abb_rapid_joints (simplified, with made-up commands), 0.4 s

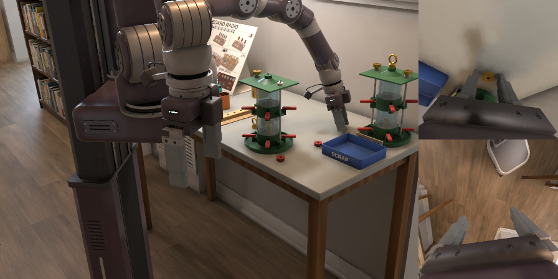R joints 58 -15 37 120 1 38 -38, 191 -393 331, 0 0 -100, 34 94 0, 94. L joints 40 84 7 54 29 28 -79, 504 494 21, 27 -7 -96, 24 97 0, 42. Torso joints 817. Base. Camera 345 -1055 686, -18 89 -42, 98 17 -6
T_ROB_R: MoveAbsJ [58.0,-15.2,37.3,120.3,0.5,37.7,-38.3], v10, fine, tool0;
T_ROB_R: g_MoveTo 94.0;
T_ROB_L: MoveAbsJ [39.9,84.0,7.0,54.3,28.9,28.0,-78.7], v10, fine, tool0;
T_ROB_L: g_MoveTo 42.0;
Set_torso [816.9];
Set_base [0.0,0.0,0.0];

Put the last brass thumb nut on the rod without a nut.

T_ROB_L: MoveAbsJ [39.9,85.1,6.8,53.3,28.9,28.0,-78.7], v20, fine, tool0;
Set_base [0.0,-0.1,0.0];
